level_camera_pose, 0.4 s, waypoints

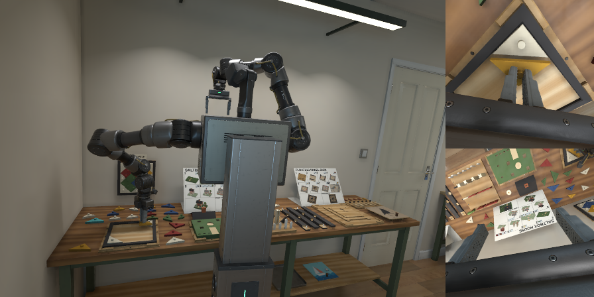R -30 -18 1299, 0 100 0, -98 0 -17, 110. L -381 577 1154, 0 100 0, 80 0 -60, 10. Base. Camera 1434, 1 14 99, 100 -8 0
R492495575500600500402500483110 L405644538500600500580500440010 B500500500

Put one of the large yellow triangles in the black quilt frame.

L405647539500600500580500440000
